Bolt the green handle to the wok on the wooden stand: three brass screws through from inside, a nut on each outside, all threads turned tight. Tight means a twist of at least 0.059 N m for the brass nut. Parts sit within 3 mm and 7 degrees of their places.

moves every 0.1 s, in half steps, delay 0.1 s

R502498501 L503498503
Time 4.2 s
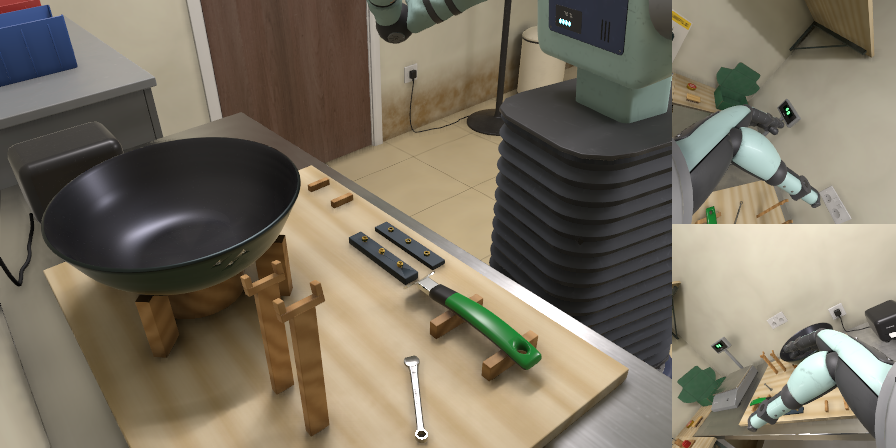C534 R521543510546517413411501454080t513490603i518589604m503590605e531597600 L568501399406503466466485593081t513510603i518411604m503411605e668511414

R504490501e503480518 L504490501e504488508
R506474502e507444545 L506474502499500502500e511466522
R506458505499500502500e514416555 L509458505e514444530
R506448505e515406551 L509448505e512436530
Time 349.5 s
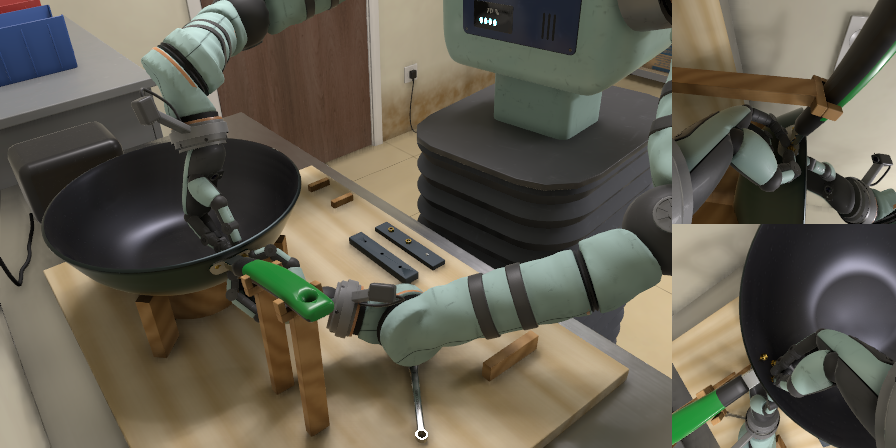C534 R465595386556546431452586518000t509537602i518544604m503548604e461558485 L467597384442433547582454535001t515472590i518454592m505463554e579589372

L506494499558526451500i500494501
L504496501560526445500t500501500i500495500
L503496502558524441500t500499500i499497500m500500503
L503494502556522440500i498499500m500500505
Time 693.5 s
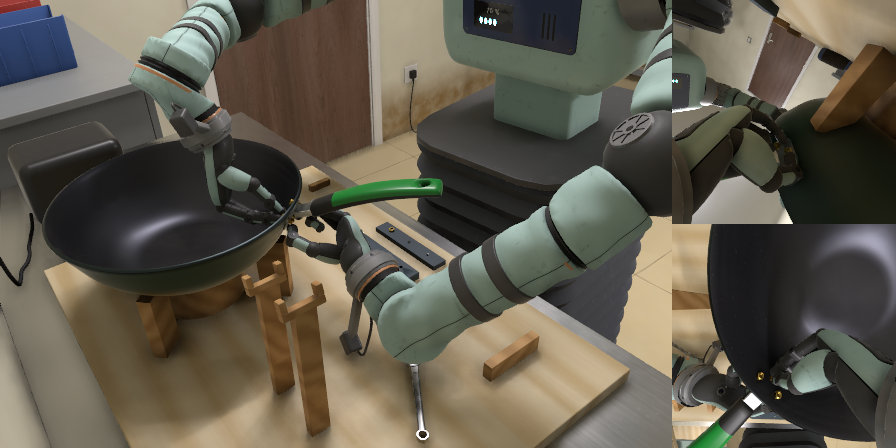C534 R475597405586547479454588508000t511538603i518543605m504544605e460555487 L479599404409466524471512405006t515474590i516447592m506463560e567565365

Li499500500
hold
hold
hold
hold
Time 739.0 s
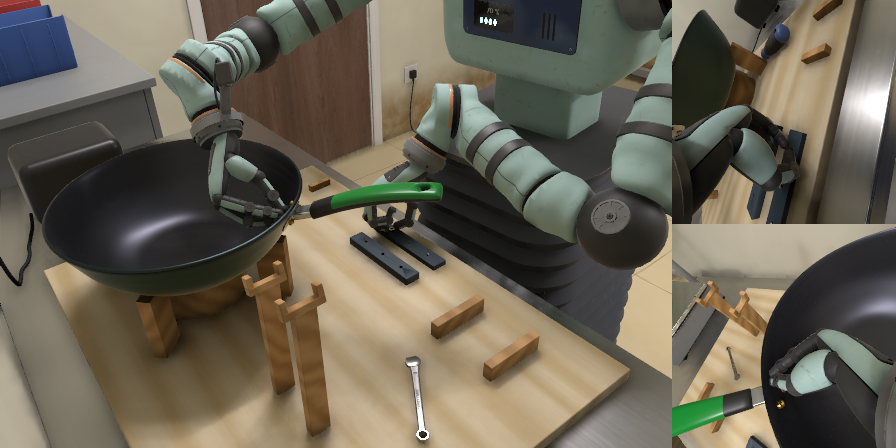C534 R476594401583546468445557439000t513535604i518542605m503540605e462574502 L513630437501597476600501508001t515472591i516455592m505463562e573597385

Lm500500497
L503498500t501495498i501503498
Lm500500497
hold
Lm500500497
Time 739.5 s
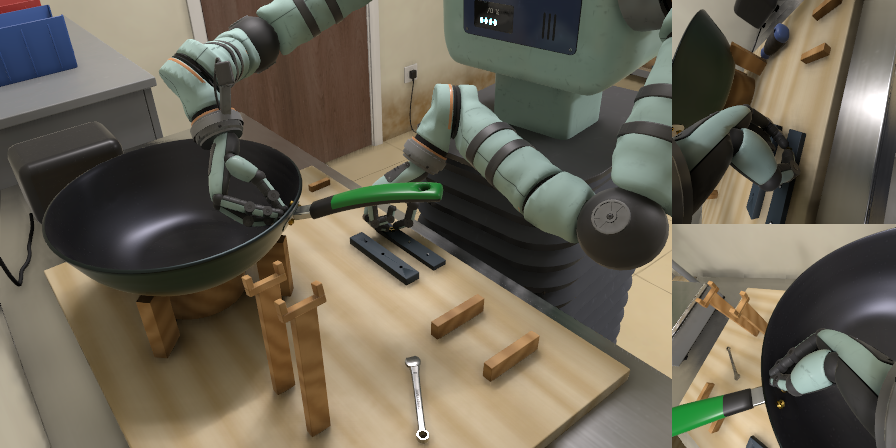C534 R476594401583546468445557439000t513535604i518542605m503540605e462574502 L513630437501597476600501508000t515471590i516454591m506463559e573597385

hold
hold
Lm500500498
hold
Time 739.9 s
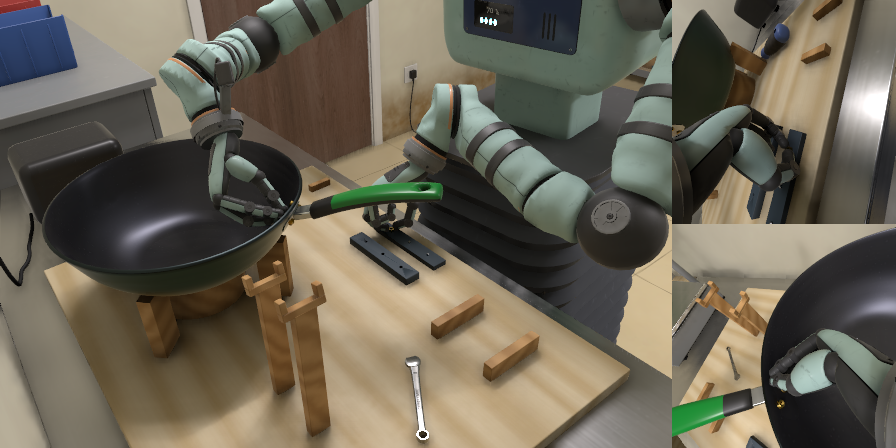C534 R476594401583546468445557439000t513535604i518542605m503540605e462574502 L513630437501597476600501508000t515470590i516454591m506463556e573597385

L503498500
L503496500
L503494500
L503490500t501497499i500503499e494494495
L504478498t501498499i500502499e494492495
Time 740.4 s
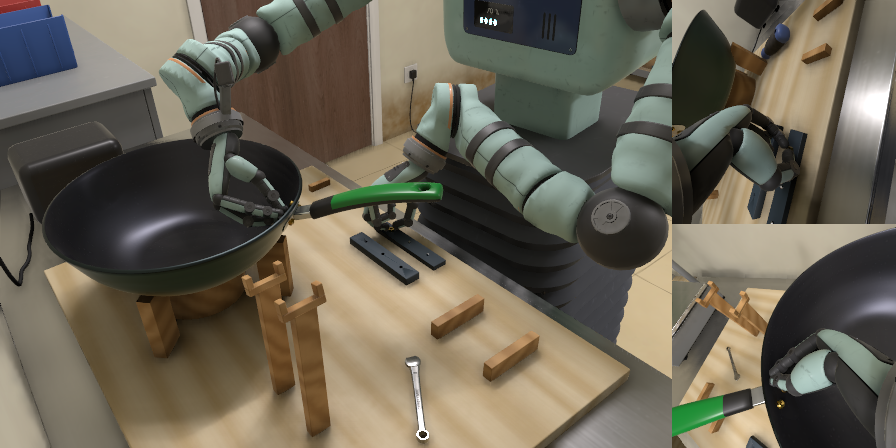C534 R476594401583546468445557439000t513535604i518542605m503540605e462574502 L513629436502597476600501508000t515470590i516454591m506463555e573597385

L505468496502498501500m500500501
L511470489506490505500t500499500i500501500m500500502
L518478476514482508500t499501501i500499501m500501507
L523484467520478510500t499497501i500502501m500501507
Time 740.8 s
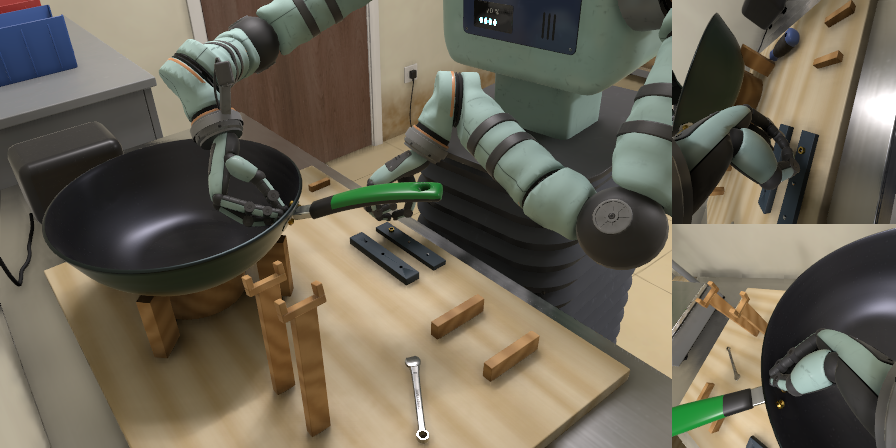C534 R476594401583546468445557439000t513535604i518542605m503540605e462574502 L513624435501598478599502512000t516468589i516456590m506463555e574597384

L525486464521476511500t499496501
L526488462521474511500e551504473
L525490461521472509500t500500499e551500476
L521492466522474504500t501498498i501503498m500499499e547500481
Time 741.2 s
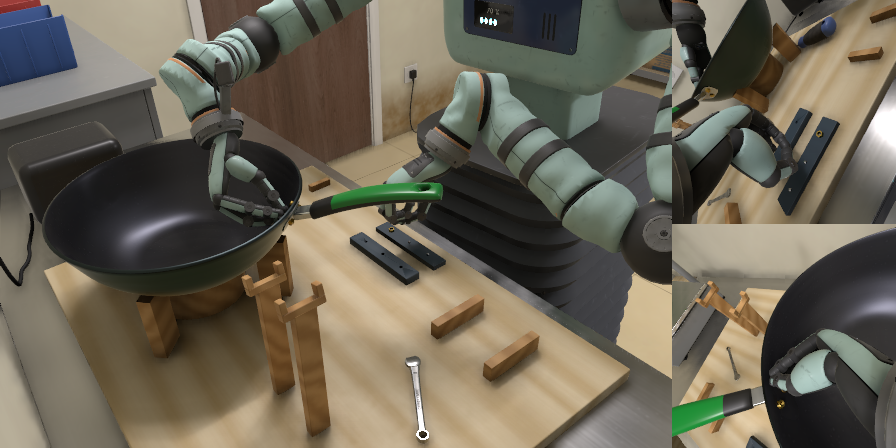C534 R476594401583546468445557439000t513535604i518542605m503540605e462574502 L519622427495600496594506533000t514466591i516456592m506464562e587599378

L513494480513486503500m500500498
Lm500500497
Lm500500497
R503496500 L503498500500500500500
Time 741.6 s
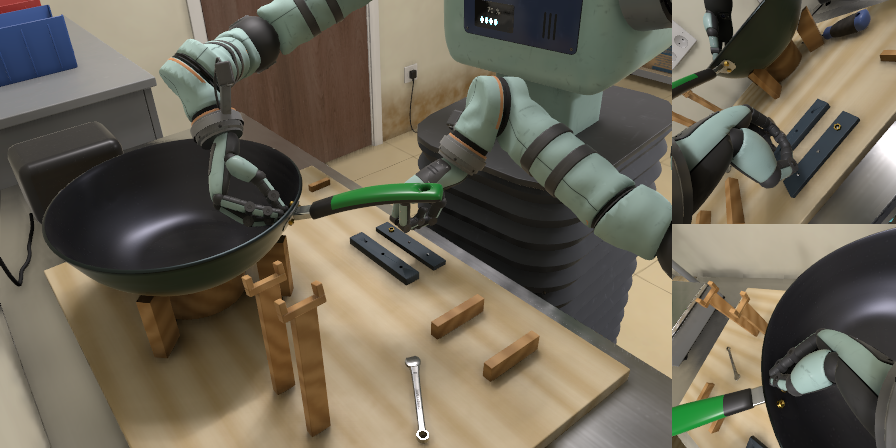C534 R476594401583546468445557439000t513535604i518542605m503540605e462574502 L520621424493600504591505542000t515466590i517457591m506464560e591598376

Lm500500498
R504498501 Lm500500499
L502496501
hold
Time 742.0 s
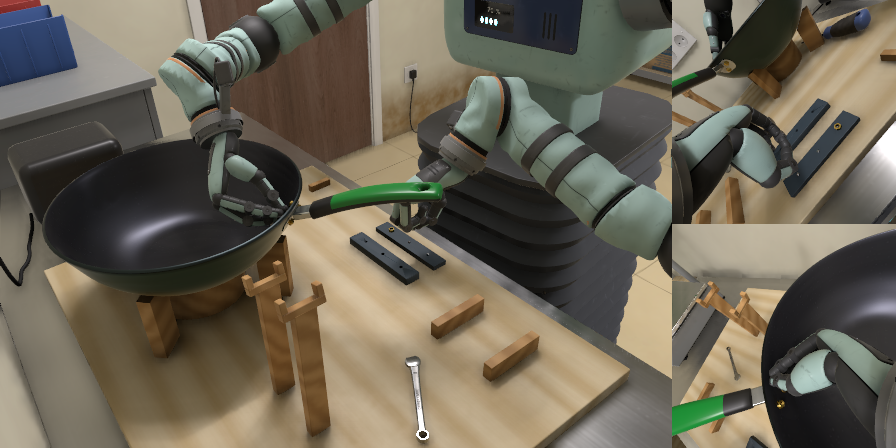C534 R476594401583546468445557439000t513535604i518542605m503540605e462574502 L521621423493600504591505542000t515466590i517457591m506464558e591598376

L502498501
L497500510494508498500t500499500i500501500
R506498499 L490500523488516496500t500503500i499496500m500500503
L484500531482522494500t500506500i499492500m500500504
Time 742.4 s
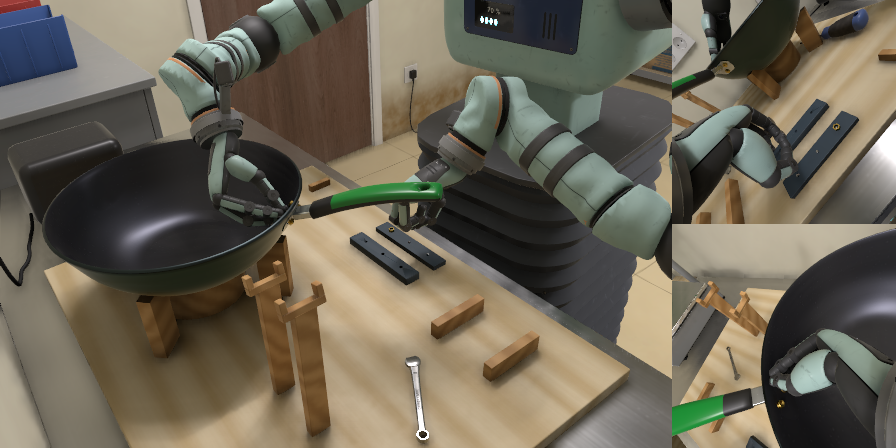C534 R476594401583546468445557439000t513535604i518541605m503540605e462574502 L520621424494600502592505539000t515466590i517457591m506464558e590598377

L483502535480528493500t500506500i499491500m500500504
L482502537480530493500i499494500
L482502537479528491500e445484516
L484504533480526493500e449482517
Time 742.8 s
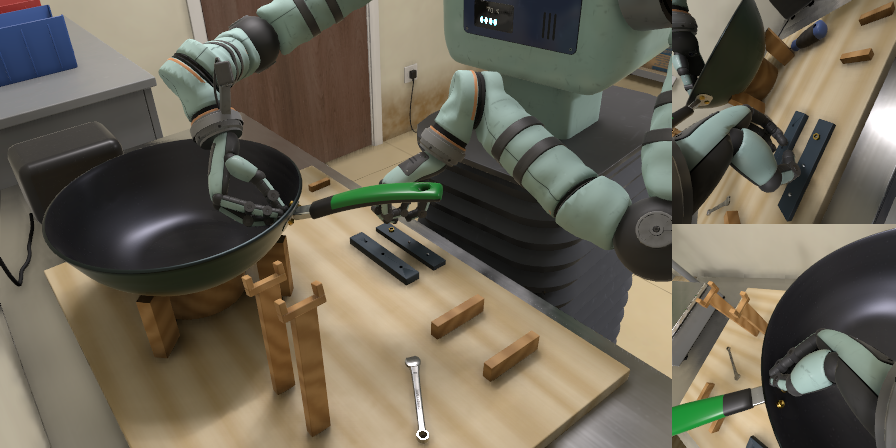C534 R476594401583546468445557439000t513535604i518541605m503540605e462574502 L516622431498599489598504520004t515472590i516449591m506464562e580597380

L487508530483524492500e459484514
L493516520488516496500
L499526504
L504526498
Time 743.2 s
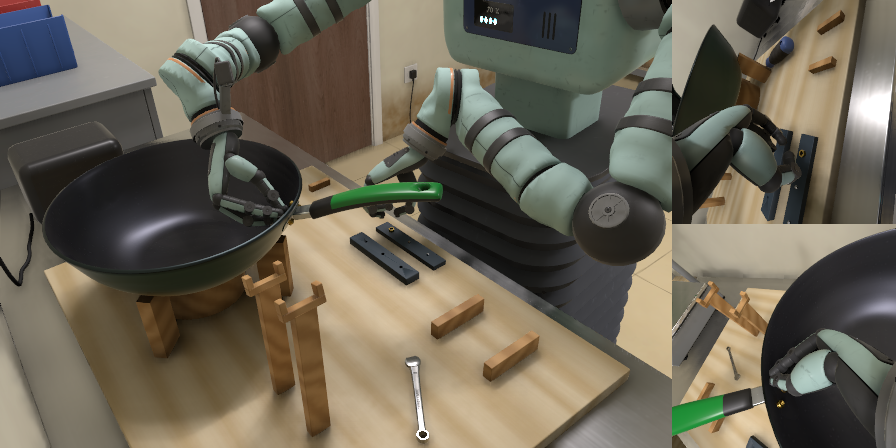C534 R476594401583546468445557439000t513535604i518541605m503540605e462574502 L512625437501597475600500503005t515473590i515448591m506464562e571594384

L504518495
L504510498
L503504500
L503500500
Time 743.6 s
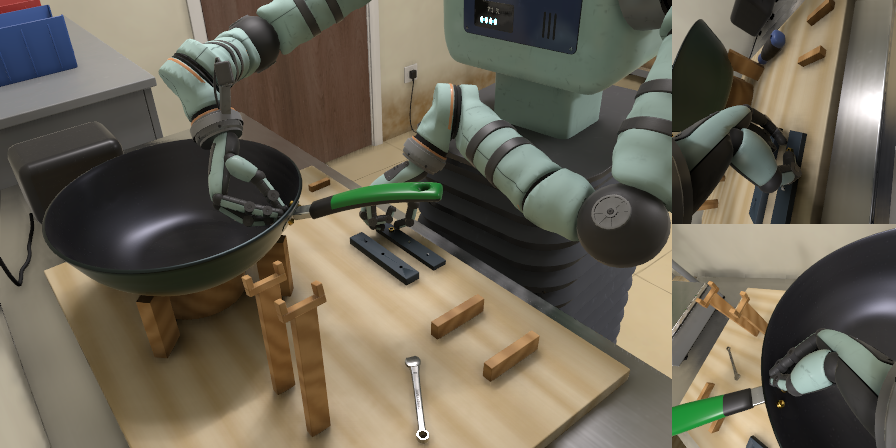C534 R476594401583546468445557439000t513535604i518541605m503540605e462574502 L512630437500597475600500502005t515473590i515448591m506464562e572595383

L503500500
hold
Li499499501
hold
Lt500501501
Lt500499500i500500501
Lt500495500i500504501
hold
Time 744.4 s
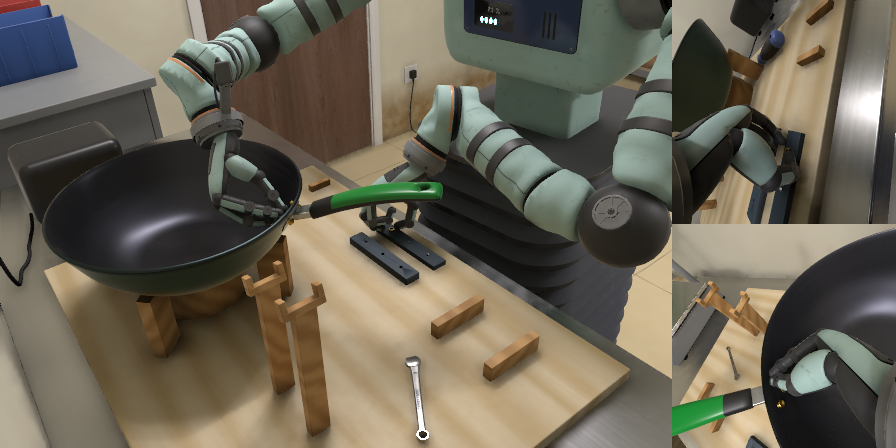C534 R476594401583546468445557439000t513535604i518541605m503540605e462574502 L512630437500597475600500502004t515473590i515448591m506464562e572595383

Li500504500
Lt500501500i501505500
Li500505500
Lt500502500
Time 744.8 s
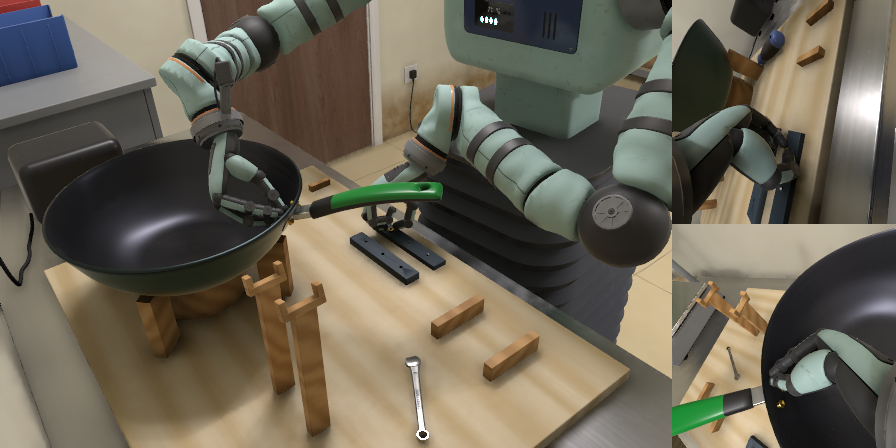C534 R476594401583546468445557439000t513535604i518541605m503540605e462574502 L512630437500597475600500502000t514471591i516453591m506464562e572595383

Li500504500
Lt500498499i500501499
Lt501495498i501502498m500500498
Lm500500497
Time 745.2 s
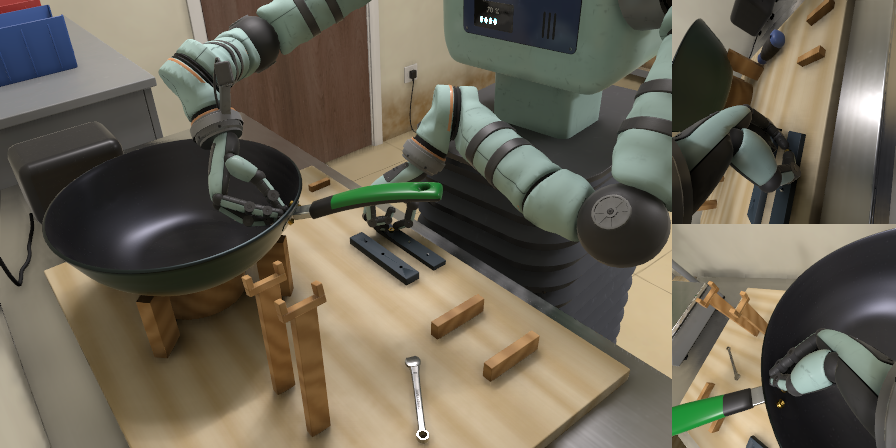C534 R476594401583546468445557439000t513535604i518541605m503540605e462574502 L512630437500597475600500502000t514472590i516455591m506464562e572595383

Li501503499
Li500503499m500500497
Lm500500497
hold
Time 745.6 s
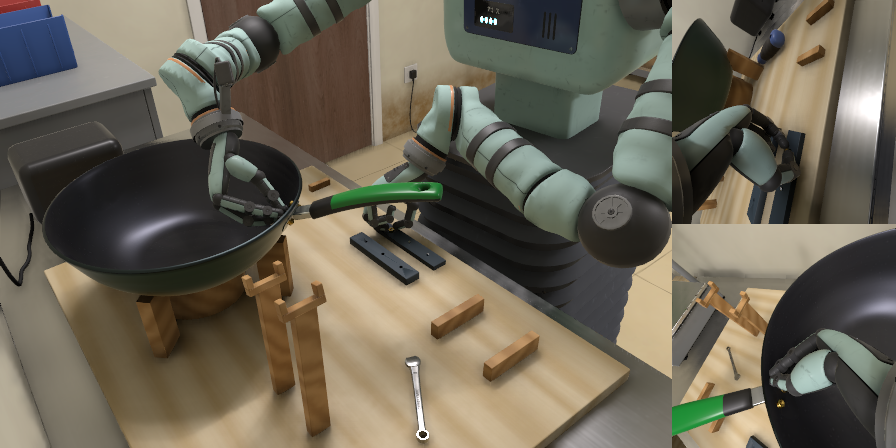C534 R476594401583546468445557439000t513535604i518541605m503540605e462574502 L512630437500597475600500502000t514471590i516454591m506463558e572595383

hold
L503496500m500500498
L503494500
L503490500
